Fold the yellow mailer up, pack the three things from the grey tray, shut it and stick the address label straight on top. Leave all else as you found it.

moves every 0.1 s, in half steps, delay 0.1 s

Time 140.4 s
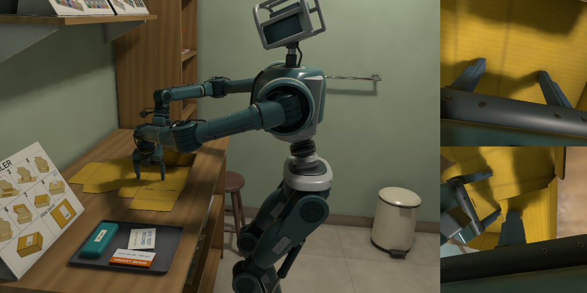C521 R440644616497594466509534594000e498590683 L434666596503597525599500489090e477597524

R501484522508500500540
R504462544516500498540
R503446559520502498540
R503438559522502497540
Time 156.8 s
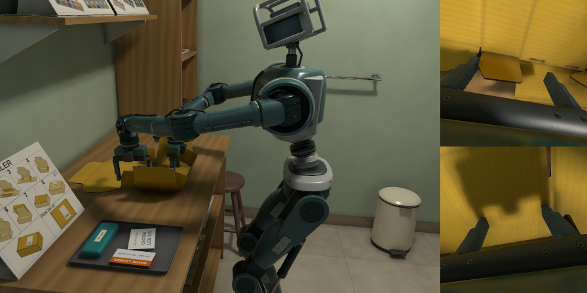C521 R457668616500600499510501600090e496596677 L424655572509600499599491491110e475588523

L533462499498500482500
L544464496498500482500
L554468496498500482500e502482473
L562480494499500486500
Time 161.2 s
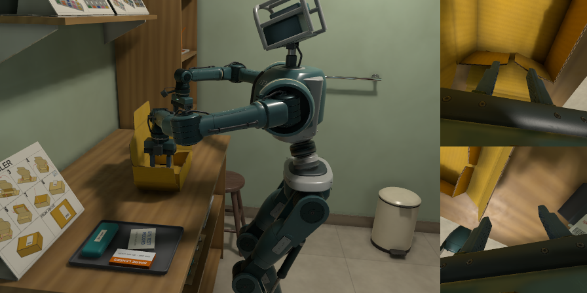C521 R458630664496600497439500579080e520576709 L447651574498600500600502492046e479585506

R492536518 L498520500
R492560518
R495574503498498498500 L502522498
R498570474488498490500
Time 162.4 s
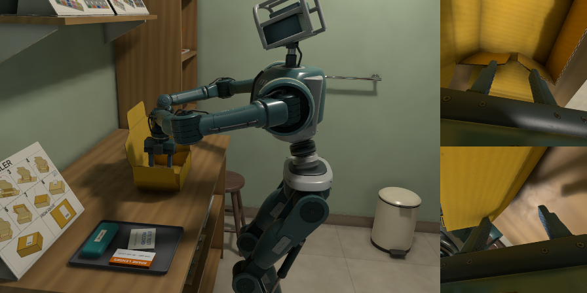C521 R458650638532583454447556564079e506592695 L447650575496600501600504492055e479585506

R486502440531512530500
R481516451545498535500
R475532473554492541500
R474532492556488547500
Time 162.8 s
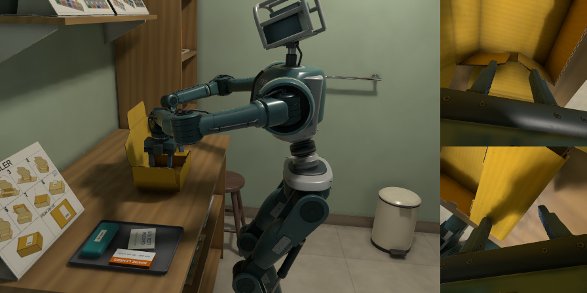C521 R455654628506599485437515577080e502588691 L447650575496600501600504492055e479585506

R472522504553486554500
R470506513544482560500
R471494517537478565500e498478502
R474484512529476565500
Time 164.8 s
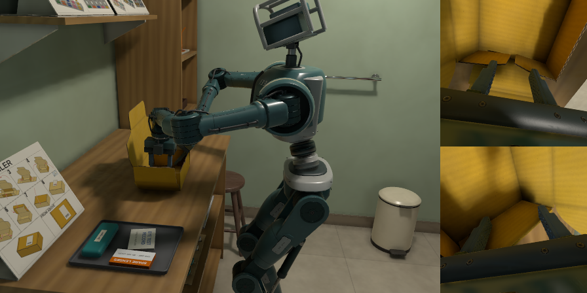C521 R446658631441580512421440512079e499580687 L447650575496600502600504492055e479585505

R499524506496512499500
R497522507496514501500
hold
hold
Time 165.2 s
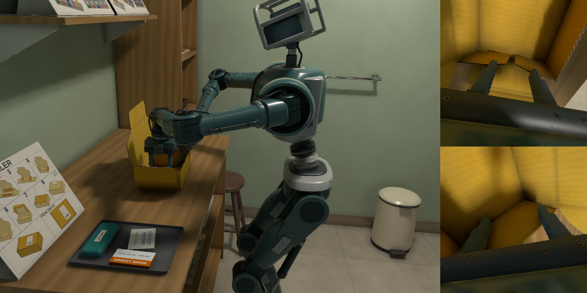C521 R446659630443581510420442516079e499581688 L447650575496600501600505492055e479585506

hold
hold
R495496507503508503500
R493476506505506503500
R491466506499510506500
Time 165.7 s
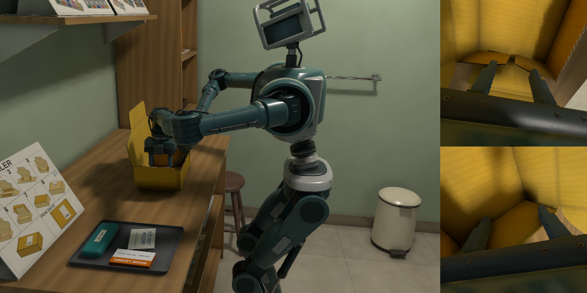C521 R446657630443581512420442516080e499580687 L447650575496600501600504491055e479585505

R494470508491518506500
R497484513483528508500
R497496515479532507500e509508512
R498512511485522505500
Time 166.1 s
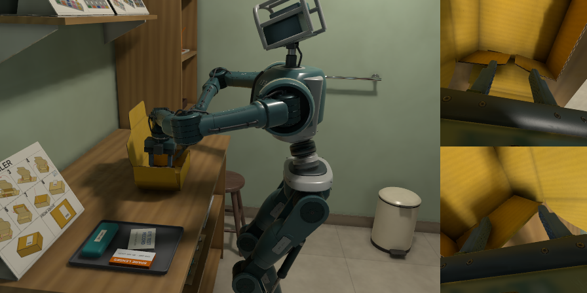C521 R445653632441580513428441536080e500581690 L447650575496600501600504491055e479585505

R497522505497506503500
R499524504510486498500
R497514505521472495500
R497508507524470497500
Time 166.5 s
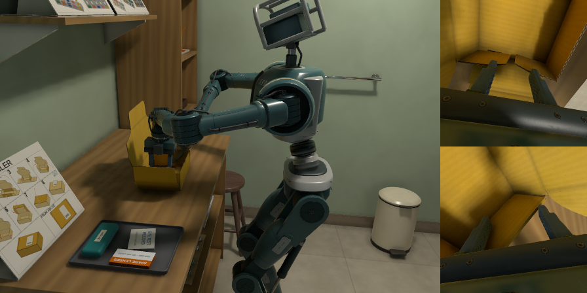C521 R445656633440579513427440533080e500581690 L447650575496600501600504492055e479585505

R497506507520474498500
R498506509514484499500
R497506513512492497500
R498506511
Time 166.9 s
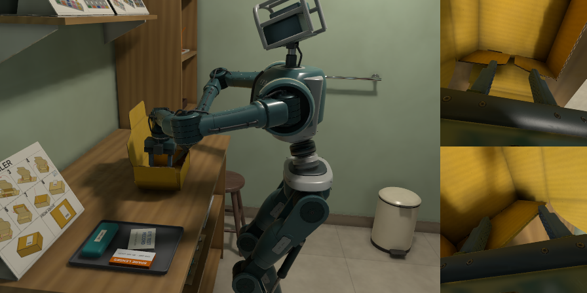C521 R445656633438578512424437515079e500580690 L447650575496600502600504492055e479585505

hold
hold
R496514509
R494522508501500496500
R494528508501500494500
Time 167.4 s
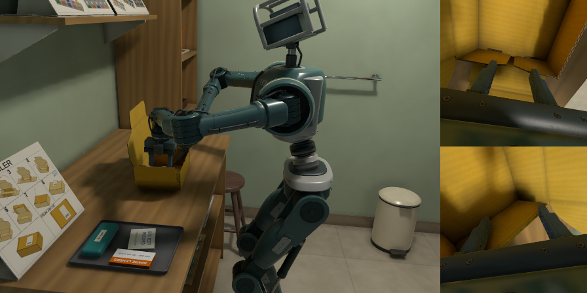C521 R445656633438578512424437514080e500580690 L447650575495600501600505492055e479585506

R495534507500500490500
R497536505500504490500
R497540505497506488500
hold
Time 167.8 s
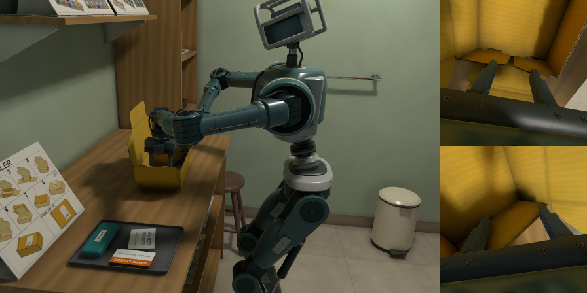C521 R445657633438577513424436515081e500581689 L447650575495600501600505492055e479585506

R497538505497502486500
hold
hold
hold
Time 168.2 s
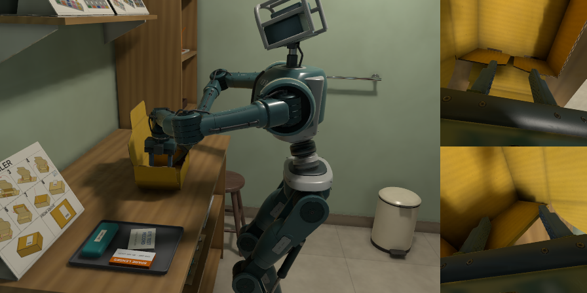C521 R444657633437577514425436516081e500582689 L447650575496600501600504492055e479585506

hold
hold
R499530504 L498498500497496497525
R501524504 L497470505497490497500
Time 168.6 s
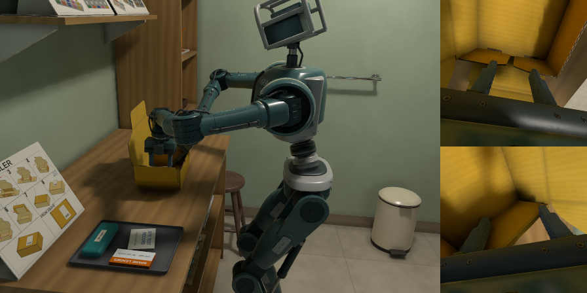C521 R444657633437577514425436516081e500582689 L447650575496600501600504492055e479585506

L492436508499486496500
R501524504 L491416504501480496500
L492428481501470496500
L493454452502462498500e515472458
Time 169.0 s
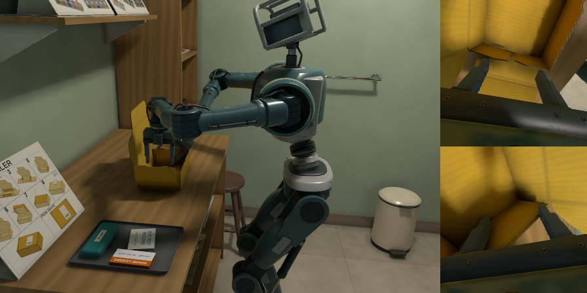C521 R445657633439578514424437516081e500581689 L446635574499600501600501508080e478579505

L495476423502452500500
L495488405502444500500
L497494396504440499500
L497496398504442501500
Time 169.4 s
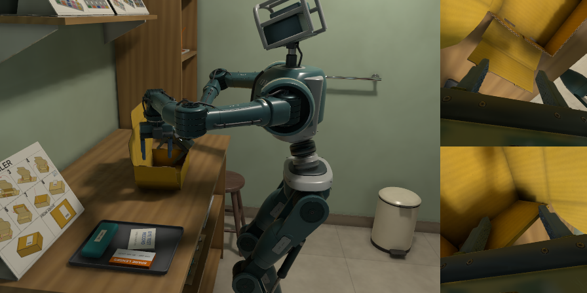C521 R445657633439578513424437516081e500581689 L446631555498600503589500545080e486577490

L497498415502450502500
L496498435502462500500
L496500464500478498500
hold
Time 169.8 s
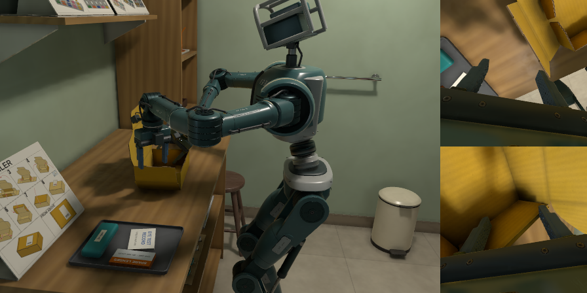C521 R445657633439578514424437516081e500581689 L446630541496600504574500568080e494577480

L496502501
hold
hold
hold
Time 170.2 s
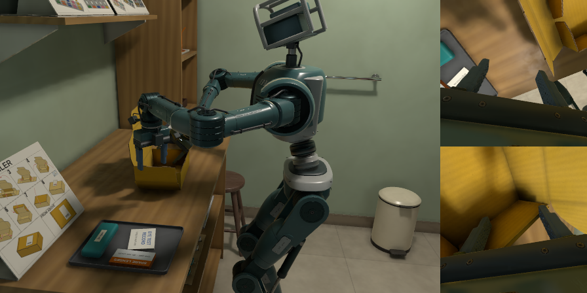C521 R444657633439578514424437516081e500581689 L446630541497600503573500569080e494577480

L495528497e502500498
Re497500495 L492552494
L494568499503500497500
L500570516508500492500
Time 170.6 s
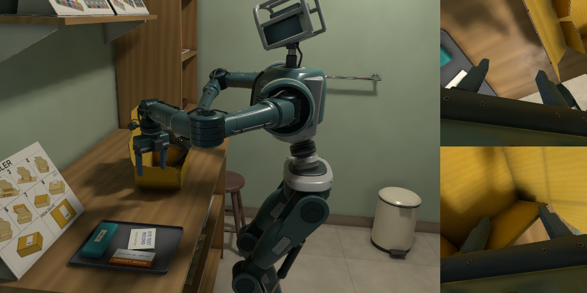C521 R444657633439578514424437516081e499580689 L445638540498600504573499569080e494579480

L509558547520502479500
L512538573533504464500
L514528581540508452500
L514528579542512450500
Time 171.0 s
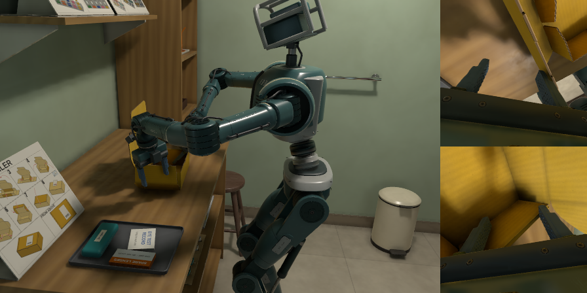C521 R444657633439578514424437516081e499580689 L448647553521595524571469563080e489587487

L510520572536510459500
L507510566526504471500
L505500567509488494500
L503496569492474512500
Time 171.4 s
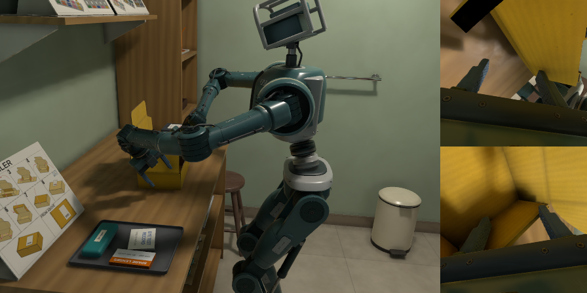C521 R444657633439578514424437516081e500580689 L451649569537583540563445555080e485594496

L498502566478482528500
L490512558467498536500e472466541
L484528538457508545500
L479538517450510550500
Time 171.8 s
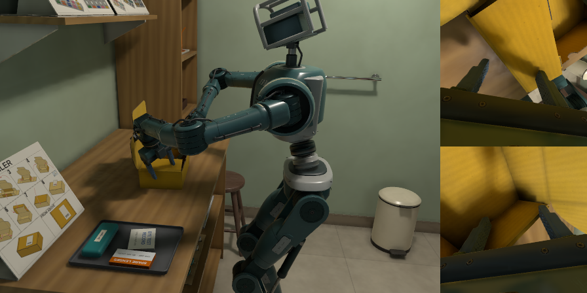C521 R444657633439578514424437517081e499580689 L450651578516596522571473565080e480588503

L474532502453512556500
L472518494460514560500
L471502488470520566500
L473492488477524569500
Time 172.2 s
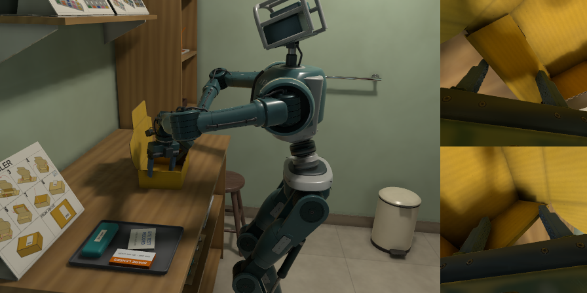C521 R444657633439578514424437517081e499580689 L445654578474596495578524558080e477583510

L475488491484522563500e498484500
L481490496489518550500e497490507
L482496502488522529500
L486504503485524514500
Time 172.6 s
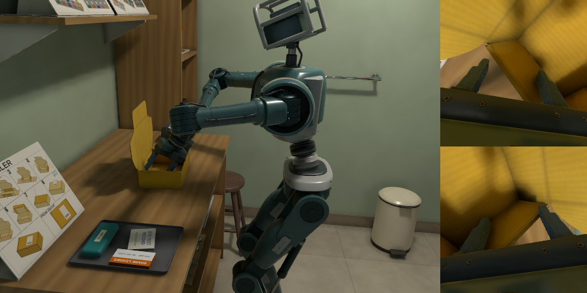C521 R444657633439578514424437517081e499580689 L441651578441580494571556543080e477580511

L490508500488518503500
L493506497494508499500
hold
L497504497
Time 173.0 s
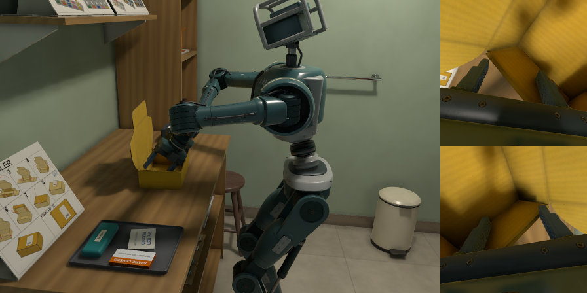C521 R444657633439578514424437517081e499580689 L440652579439579496573559535080e477580511

L497506497
L498516498496500499500
L498526500493504497500
L497524497483518496500
L495516489474532496500
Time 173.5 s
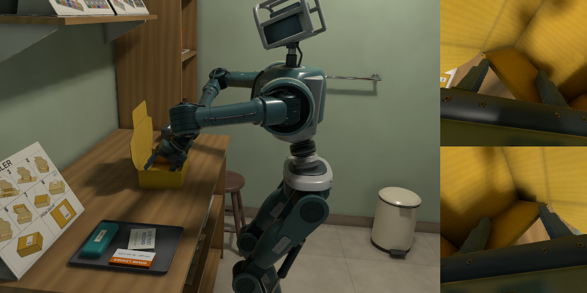C521 R444657633439578514424437517081e499580689 L440654580439579496575560528080e476581513

L496512480471532498500
R503524503 L497512478475526499500
L495512479480516501500e498486502
L495514477485508499500
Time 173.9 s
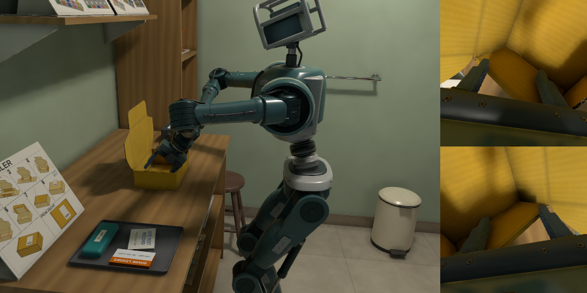C521 R444657632439578512424437517081e499581688 L440654580438578498578562506079e476578513

L495522477489502496500
L496530474490500494500
L497538476490498492500
L497540476
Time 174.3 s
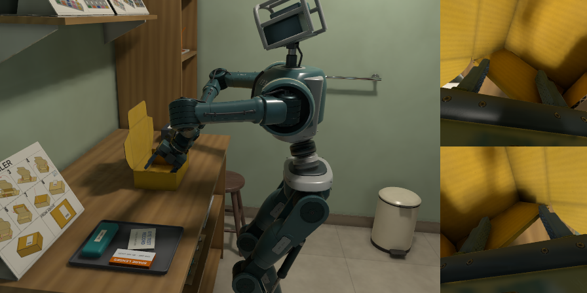C521 R444657632439578512424438517081e499581689 L440656581441580499580559505078e476578513

L497538476493492497500
L497536478498488498500
L497532478496490501500
hold
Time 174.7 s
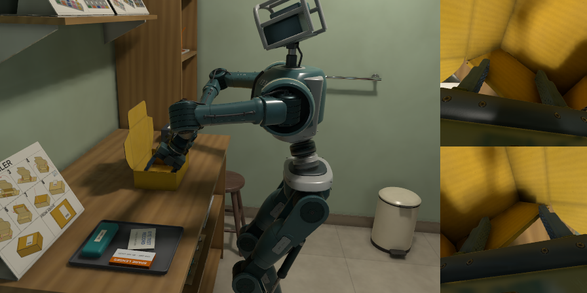C521 R444657632439578512424438517081e499581689 L440658580442582499581558510078e476580513

hold
hold
L491506488493498506500
L483488498496500511500
L480478502501496512500
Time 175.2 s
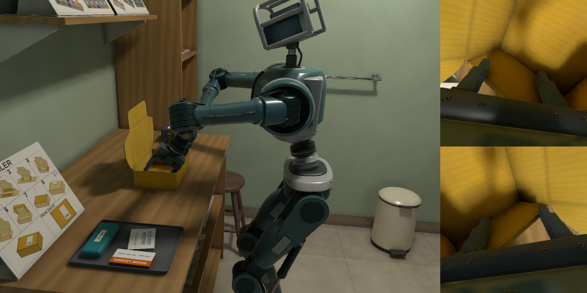C521 R444657632439578512424438517081e499581689 L439657580440580498580560509080e476580514

L480474504509490512500
L487484497516480509500
L493498487520472506500
L495504487515478503500
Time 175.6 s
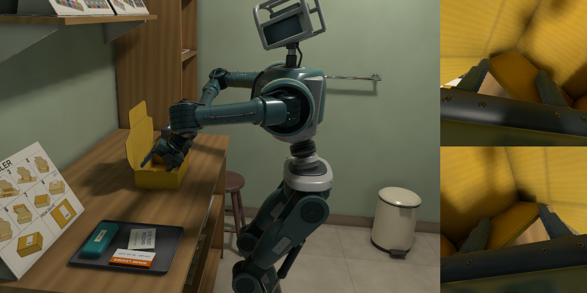C521 R444657632439578513424438516081e499581689 L437653580435576499574563526080e476581511

hold
hold
hold
L500506498e499496504
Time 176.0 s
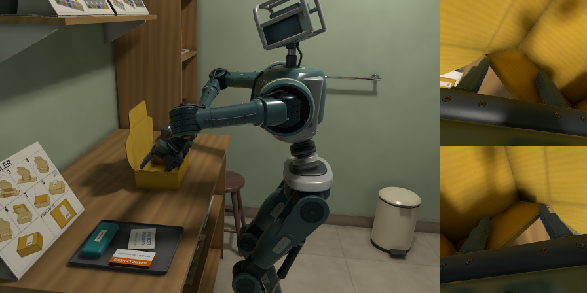C521 R444657632439578513424438516081e499580689 L436653579435576498572562531080e477582511

L501508496496502501500
L501506494491508498500
L498504492487516495500
L497500488485518495500
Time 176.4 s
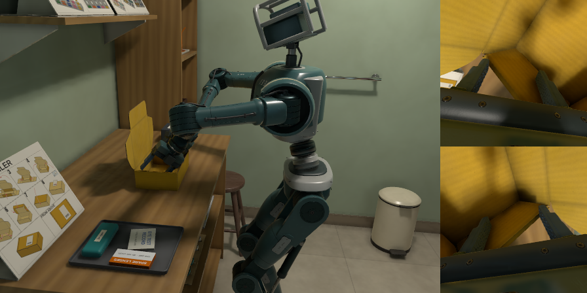C521 R444657632439578512424438516081e499580689 L437653579436577500575563522080e477580511

L496502482485516495500
L495504479485514495500
L493508477485510497500
hold
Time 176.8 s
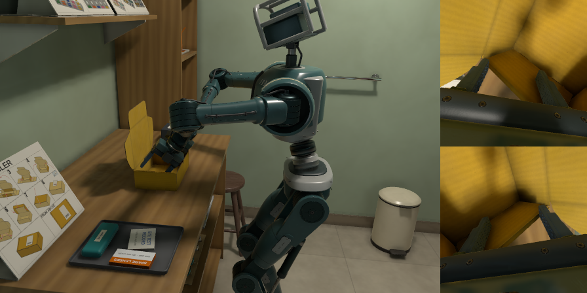C521 R444657632439578512424438517081e499581689 L437652579438578502578562511080e477577510

L493510479
L493510477490500500500
hold
hold
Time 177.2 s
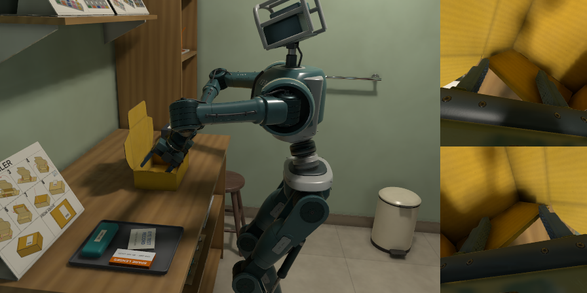C521 R444657632439578511424438517081e499581689 L437652579438578502578562511080e477577509

L494512499485504495500
L496516517481510488500
L499524521482514473500
L504532520487512460500
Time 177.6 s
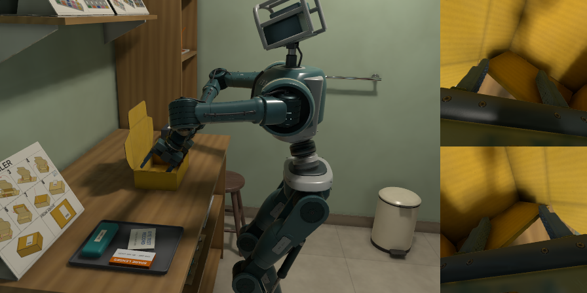C521 R444657632439578512424438517081e499581689 L437655581445584498584555502080e476577514

L507542513488510445500
L510546508490508437500
L508534500494506448500e496514528
L506522492497506468500e499510513
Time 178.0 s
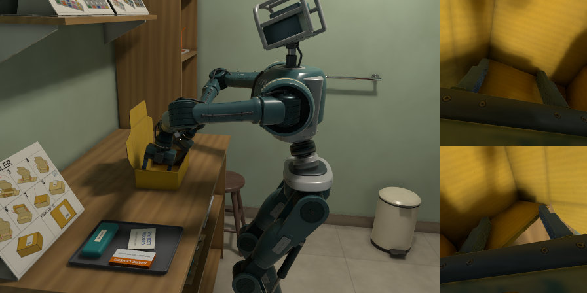C521 R444657632439578512424438516081e499580689 L440663583484599495599516494080e474580521

L500510482497506486500
L498508472497504495500
L494506462496504499500
L493508459
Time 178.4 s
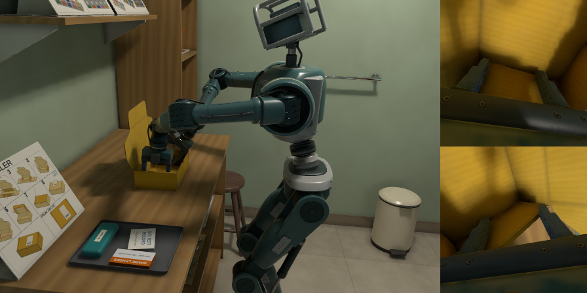C521 R444657631439578511424438518081e499581688 L440662581489599497599511491080e475580519

L492510463492504502500
hold
hold
hold
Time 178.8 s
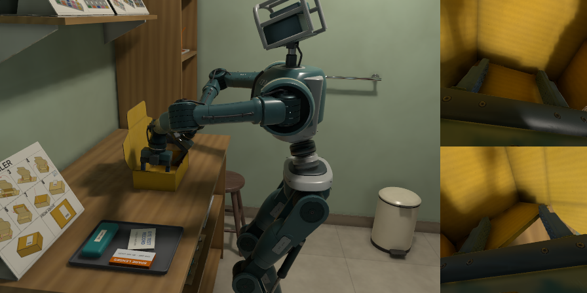C521 R444657631438578511424438518081e499581688 L440663579488599496599511490080e475580517

hold
hold
R504528520 L495506477
R504530520 L494508473
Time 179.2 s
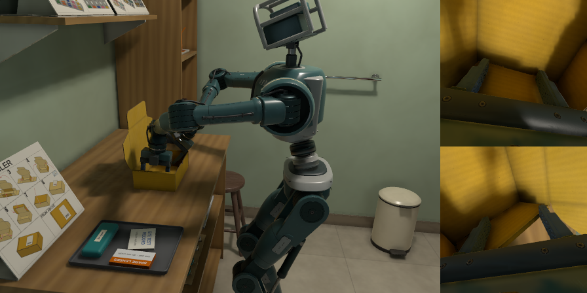C521 R444657631438578511424437518081e499581688 L440663578488599496599511490080e475580517

R504532520 L493508469
L493508471
L495504477
hold
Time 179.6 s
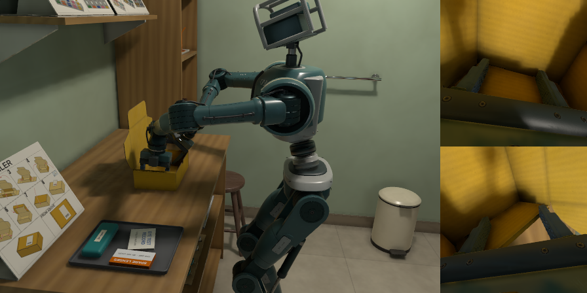C521 R444657631438578511424437517081e499581688 L440663577488599496599511490080e475580515

hold
L491496488493506516500
L489486498493512532500
L486474503495510548500
L485464505499504560500
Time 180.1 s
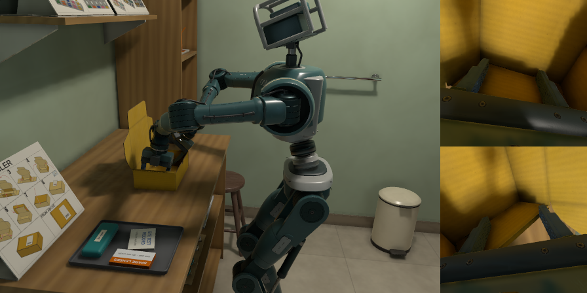C521 R444657631438578511424437518081e499581688 L439661577474596496596525486080e476578514

L482462502506496562500
L485466497512488553500e501492487
L488478492518478533500
L493492489520474514500
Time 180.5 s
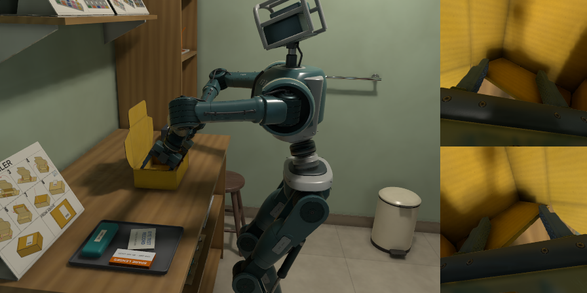C521 R444657632438578512424437517082e499581689 L437654578438579499579561496080e476576512

L495508489515482503500
L497520497
L498526498499498496500
R505530513 L500530500498498492500
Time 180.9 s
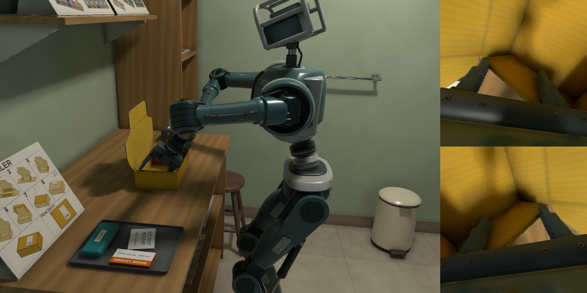C521 R444657632438578512424437516082e499581688 L436655577437578499577563507080e477579510

L500536500502496491500
L500542500504494489500
L500542500
hold
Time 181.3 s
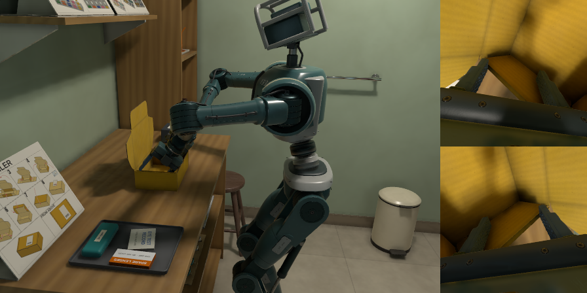C521 R444657632438578512424437516082e499581688 L436655577436577498577564510082e477580511

hold
R502512508495514489504 L502522498503498485504
R496492501490522490500 L504502501505496485500
R493464495490522490500 L505478505504496483500
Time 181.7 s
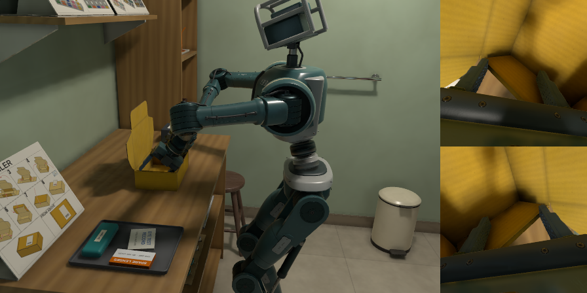C521 R444657632440579513424439521086e499581688 L437655577437578498577563511087e477580510

R497438488492514490500 L504452507502498483500
R519426494492502483500e500476498 L515432501499504480500e503446487
R539426508491496479500 L525426492495512470500
R551436527489498480500 L539422481495522458500
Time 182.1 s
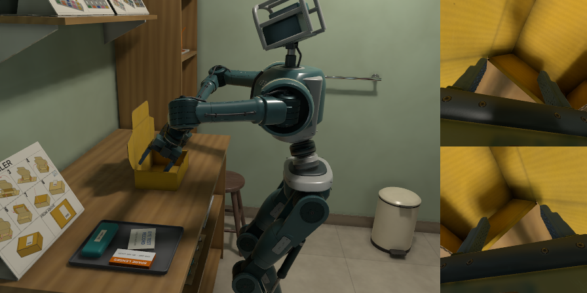C521 R446644630449585513420448530086e501575691 L438645577447585498584552511086e478570507

R559446542486506483500e549448554 L549426471495526450500
R562460564480524486500e566462567 L546436469496524454500
R560470583475542489500e583486576 L537452473498520464500
R558482595474552492500e595502577 L522472487499512480500
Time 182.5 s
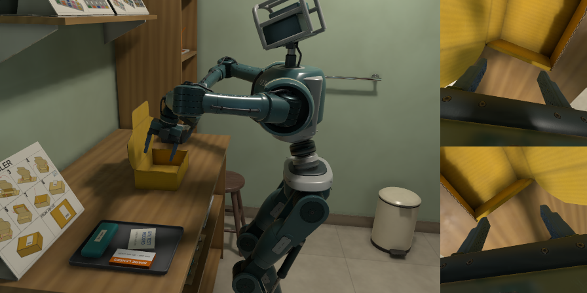C521 R458633641459591506419461544086e515568705 L447630572477597501597523494086e482562499

R554486592476552493500 L509492496
R545490580480544494500 L502502498498500498500
R534490562485534495500
R520496534493520497500
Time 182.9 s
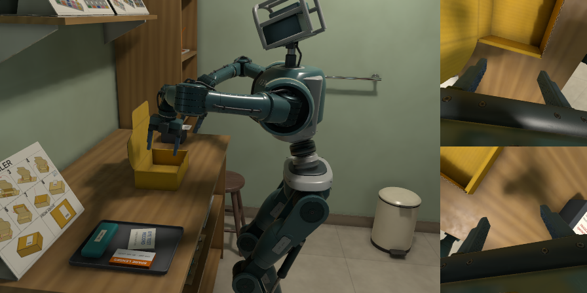C521 R469629660465594503440475576086e533570717 L449628571483598502598517491086e482562499

hold
R500502500500502500500
hold
hold
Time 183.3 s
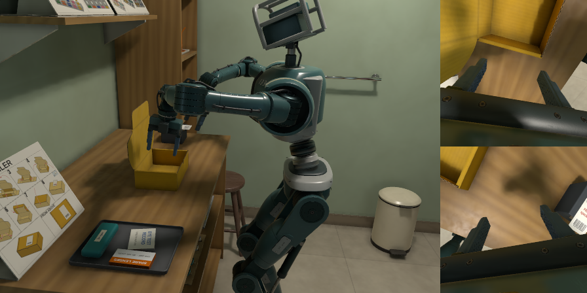C521 R470629661466594504443476578086e535570717 L449628570483598501598517491086e482562499

hold
hold
L502500500
R500500498
L502498500
